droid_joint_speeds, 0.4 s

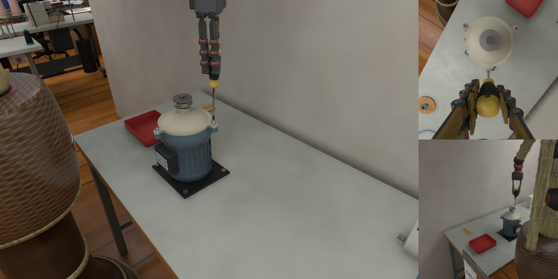R joints 16 13 30 89 0 48 -154, 584 -154 376, 0 1 -100, 67 74 0, 31. Torso joints 377. Base. Camera 278 -806 623, 33 76 -55, 90 -43 -5

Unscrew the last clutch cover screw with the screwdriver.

[0.00, -0.03, 0.00, 0.02, -0.02, 0.02, 2.11, 1.00, 0.000, 0.000, 0.000, 0.000]
